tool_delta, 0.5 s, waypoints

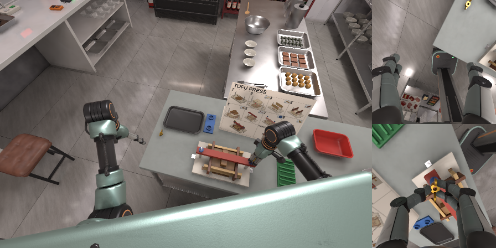R 320 725 261, -1 100 -3, -70 -3 -71, 7, tips 0 -13 144, 12 12 147, -12 10 146. L -259 633 288, 0 100 0, 99 0 17, 126, tips 0 75 145, 12 -74 147, -12 -74 147. Base. Camera 1689, 0 85 53, 100 0 0

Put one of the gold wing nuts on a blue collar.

R499499518495504500493t500518491i500482492m500486494 L501500500500500500500 B500500500
